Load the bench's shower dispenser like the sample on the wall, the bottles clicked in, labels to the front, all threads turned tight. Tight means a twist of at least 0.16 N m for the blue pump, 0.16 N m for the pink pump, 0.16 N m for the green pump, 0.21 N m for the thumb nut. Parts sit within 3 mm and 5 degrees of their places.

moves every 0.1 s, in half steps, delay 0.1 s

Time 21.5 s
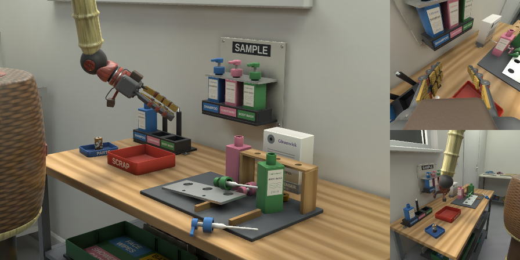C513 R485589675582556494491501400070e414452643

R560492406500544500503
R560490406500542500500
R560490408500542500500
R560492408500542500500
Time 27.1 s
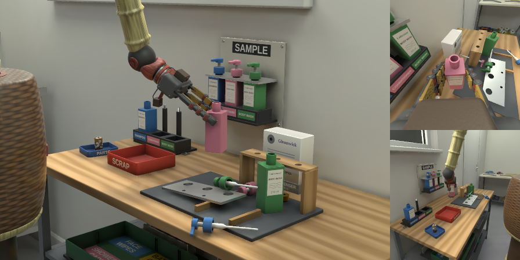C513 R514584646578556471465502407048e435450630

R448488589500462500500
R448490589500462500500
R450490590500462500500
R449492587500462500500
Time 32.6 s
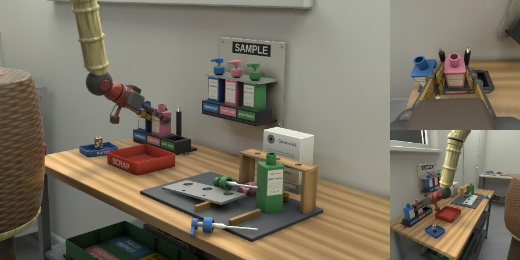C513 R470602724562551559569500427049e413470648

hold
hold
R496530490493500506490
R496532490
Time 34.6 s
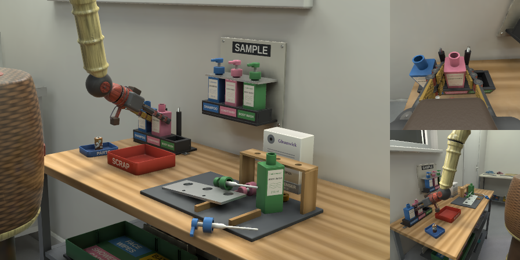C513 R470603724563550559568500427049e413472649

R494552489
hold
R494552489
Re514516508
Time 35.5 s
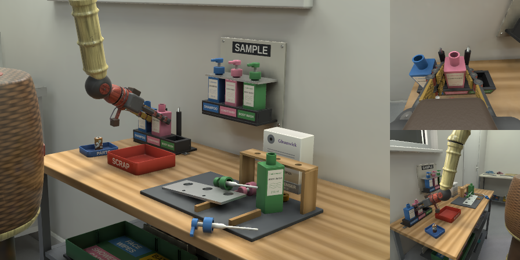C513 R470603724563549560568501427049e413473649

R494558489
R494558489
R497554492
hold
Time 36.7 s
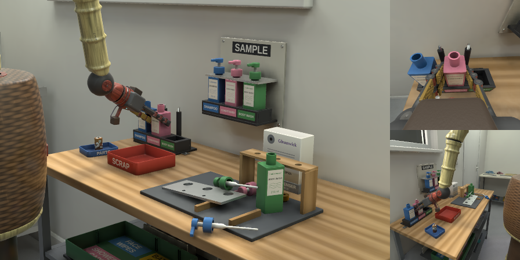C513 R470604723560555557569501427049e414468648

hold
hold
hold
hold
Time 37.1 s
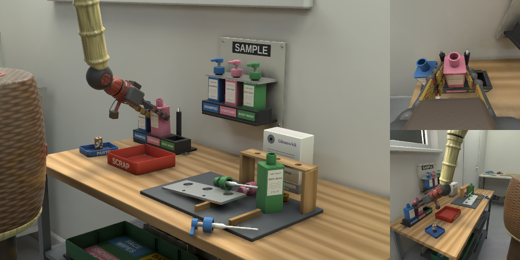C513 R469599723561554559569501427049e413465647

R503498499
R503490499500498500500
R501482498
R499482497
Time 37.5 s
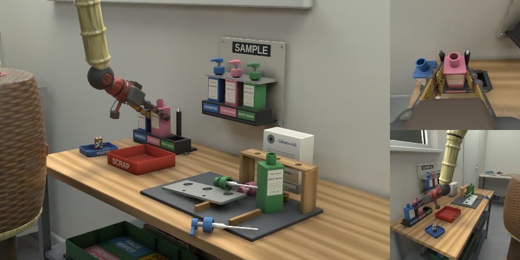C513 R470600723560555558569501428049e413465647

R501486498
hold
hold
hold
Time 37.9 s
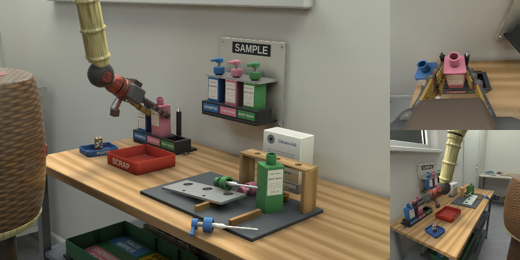C513 R470598723560555558569501428049e413463646

hold
R498504499
R498512499
R501516498
R501516498
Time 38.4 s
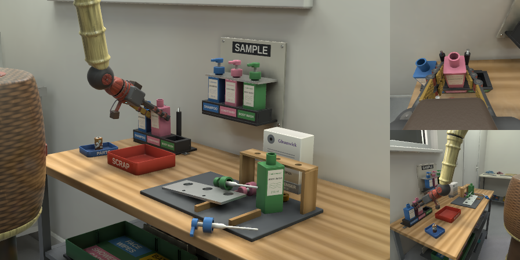C513 R470600723560555558569501428049e413465647

R501514498503498499500
R501512498
R501514498
R501516498
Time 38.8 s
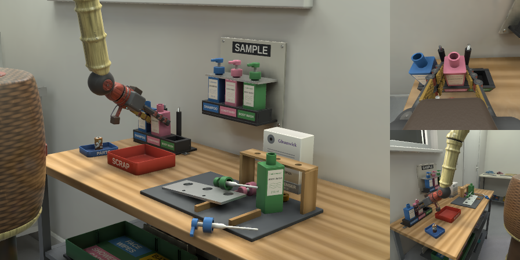C513 R470604723560554559570501429049e414469647

R501522498
R499530497
R498538495
R498546495
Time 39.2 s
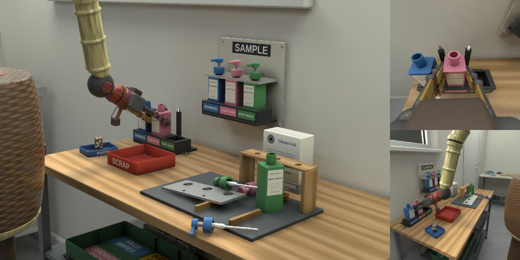C513 R470605724561552560569501428049e414472649

R498552495
R499558497
R499558497
hold
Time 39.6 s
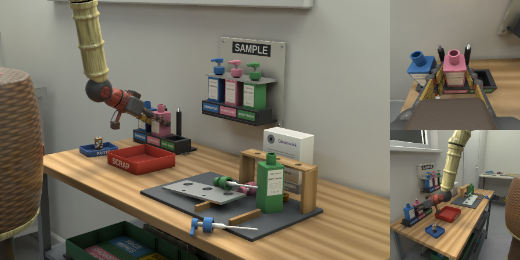C513 R470606724563548561570501428049e414476649

hold
hold
R497526497
R497506497
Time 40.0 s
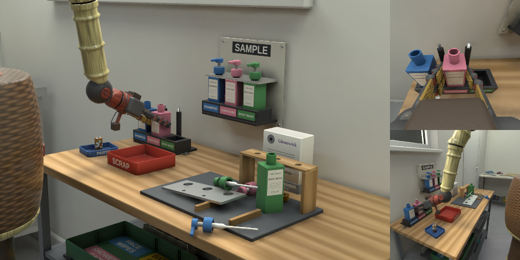C513 R470606724563549561569501428049e414476649

R497484497
R497466497
R497458497
R497456497
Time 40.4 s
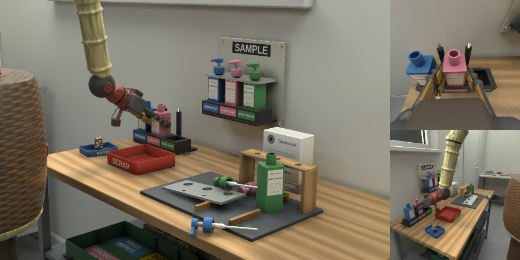C513 R470606724560555558569501428049e414470648

hold
hold
R498504495
hold
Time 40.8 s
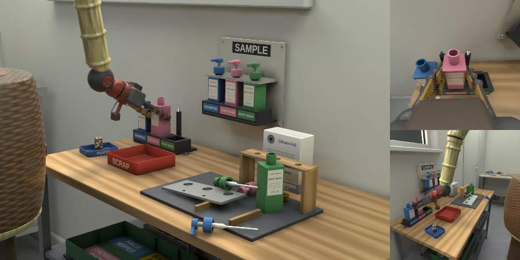C513 R470600724560553560570501428049e414467647

hold
R500492496503498499500
R501486498505498498500
R501482498
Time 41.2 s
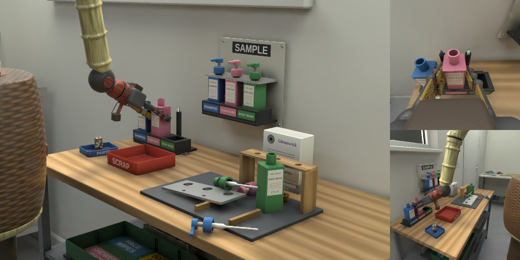C513 R470601724560553561571502429049e414467647

R501482498
hold
hold
hold
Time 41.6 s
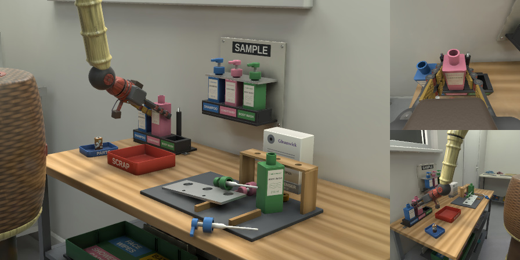C513 R471598724560552561570502429049e414465646

R501504498
R499512497
R499516497
R499516497
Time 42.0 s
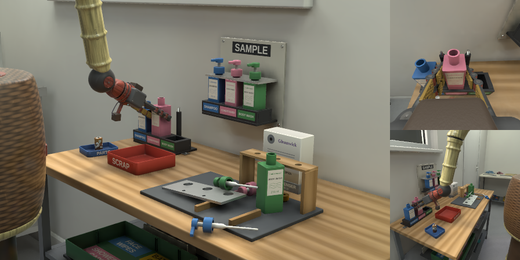C513 R470601724560552561571502429049e414467646

R501514498
R499514497
R499514497
R499516497
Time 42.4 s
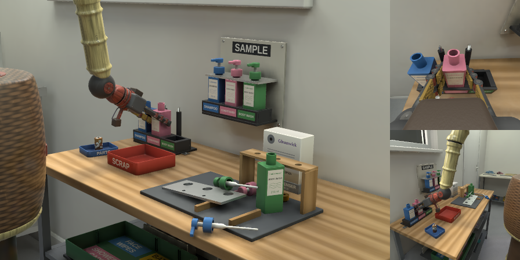C513 R471606724560552561570502429049e415472648

R499516497
R499524497
R501532498
R500542496
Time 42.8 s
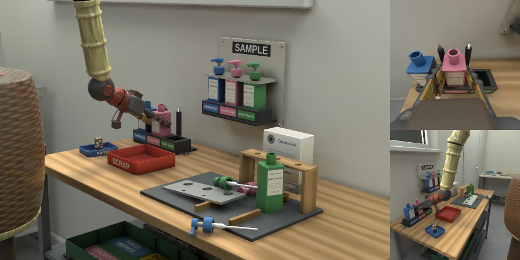C513 R471606724561550561570501429049e415474648

R500548496
R500554496496498505500
hold
hold
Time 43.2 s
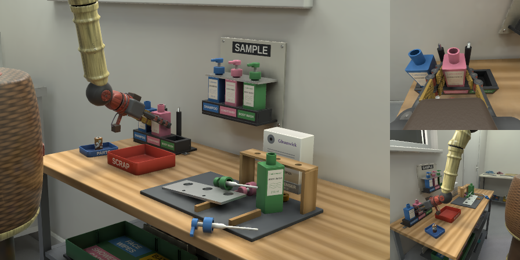C513 R470607724563546563570501429049e415477649

hold
R500550496
R500546496
R500526496
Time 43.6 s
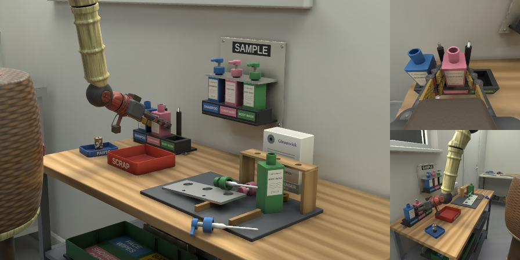C513 R471607724563546563570502429049e415478649

R499502497
R499480497
R499460497
R499452497
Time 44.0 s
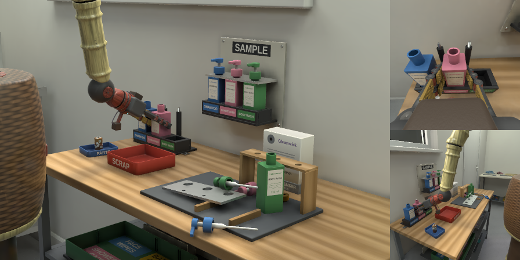C513 R471607724560553560570501429049e415472648

R499450497
hold
hold
hold
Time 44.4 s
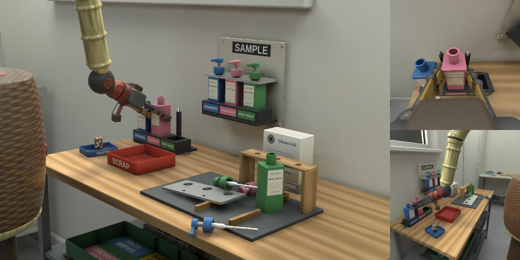C513 R471601724560551561571502429049e414468646

hold
R498494495500500500510
R498494495500500500508
R498494495
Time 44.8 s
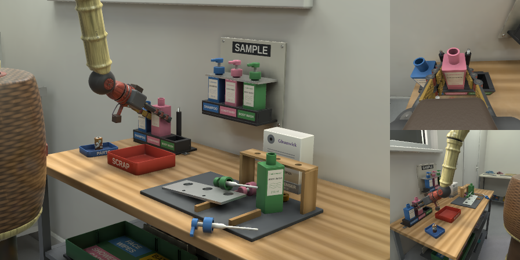C513 R471601724560552561571502429049e414468646

hold
hold
hold
hold
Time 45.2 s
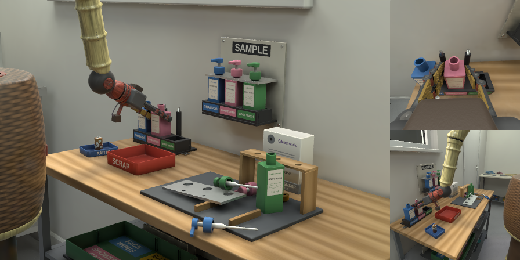C513 R471601724560552561571502429057e414468646

hold
hold
R498500495497502503500
R494502493493504506482
R493500495494504504500
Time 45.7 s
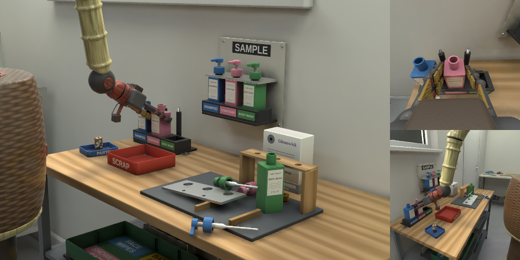C513 R470602723560555559570501428057e414467647

hold
hold
hold
hold
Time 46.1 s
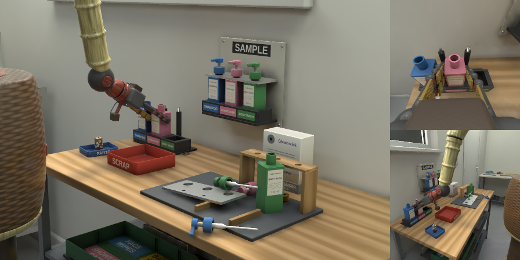C513 R470602723560556557569501427050e414467647

hold
hold
hold
hold
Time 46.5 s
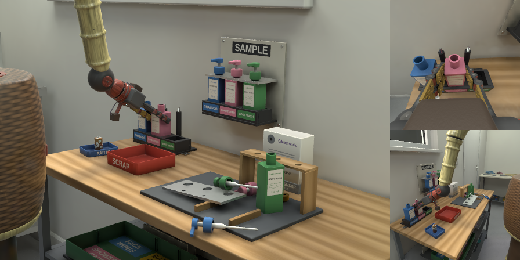C513 R470602723560556557569501427049e414467647

hold
R500502496
R498510495
R499516493
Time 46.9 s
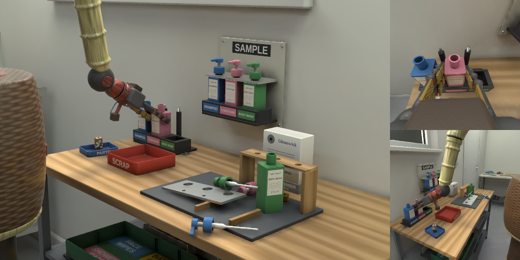C513 R470602723560556557569500427049e414467647

R497524492
R498532490
R496538490
R496544490
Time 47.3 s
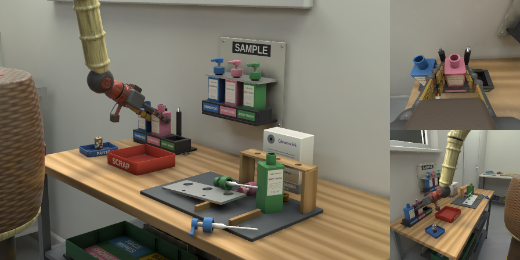C513 R470602723561554558569500428049e414468647

R495550487
R495552487
hold
hold
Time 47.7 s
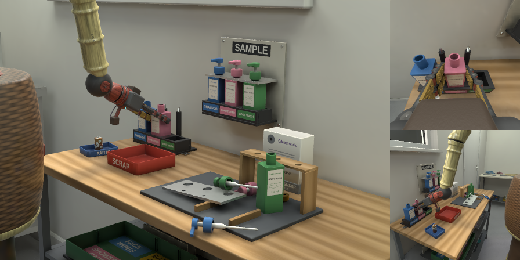C513 R470603723562551560569500428049e414471648

R498536490
R499522493
R500510496
R500502496
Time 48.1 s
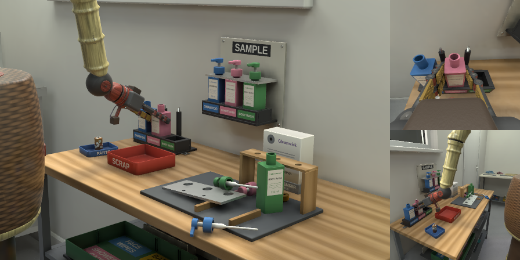C513 R470603723561552559569500428049e414470648

R500496496
R499492497
hold
hold
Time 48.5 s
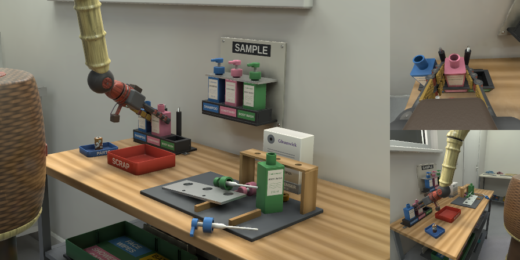C513 R470603723560555558569501428049e414467647

R501488498
R501484498
R501482498
hold
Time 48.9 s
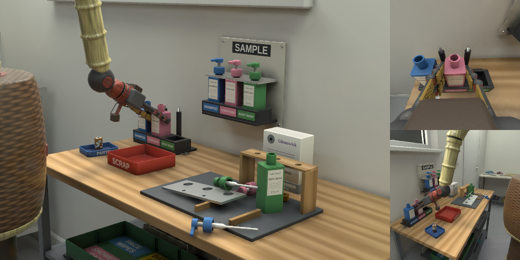C513 R470603723560555558569501428049e414467647

hold
R498494495500500500500
hold
hold
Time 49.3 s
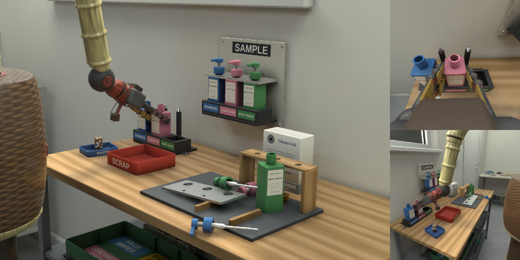C513 R470602723559556558569501428049e414466646

hold
R499496497
hold
hold
hold
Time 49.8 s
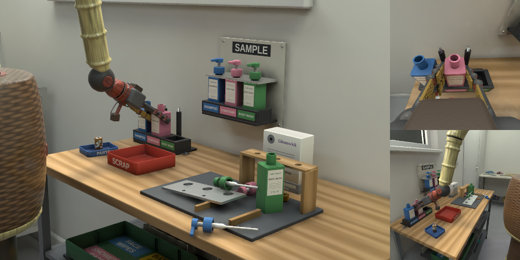C513 R470602723559556558569501428049e414467647

R499494497500500500510
R499488497500500500508
R501484498502502501500
hold
hold
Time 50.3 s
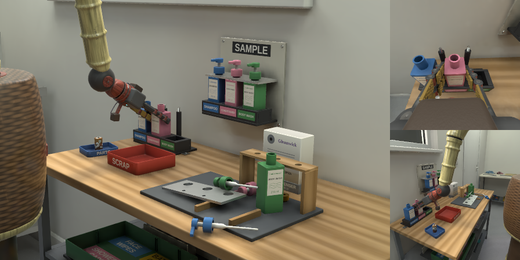C513 R470602723560556558569501428050e414466646

R495496491
hold
hold
hold
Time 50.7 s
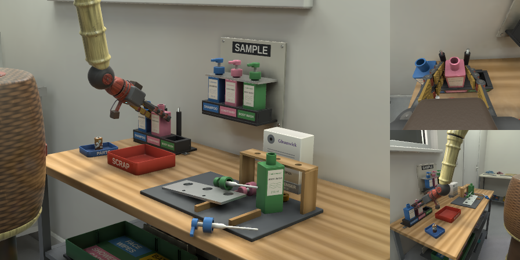C513 R470600723560555558569501428057e413465646

hold
hold
hold
R498494495
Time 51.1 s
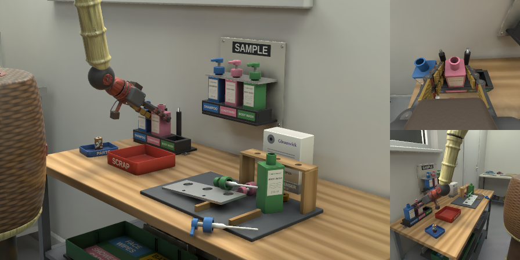C513 R470601723560556558569501427057e413465646

R488486487
R476474475501500498500
R467464465
R466462456501504498500
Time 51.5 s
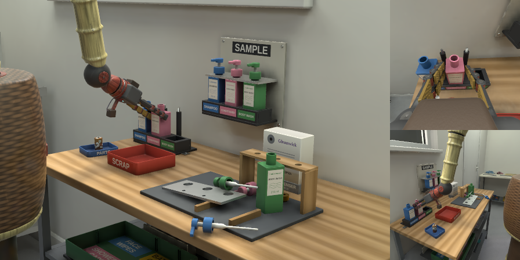C513 R465597719560555558569501428057e411460645

R484470439501514498500
R505484420501526498500
R525496409503536499500
R538504403502542496500
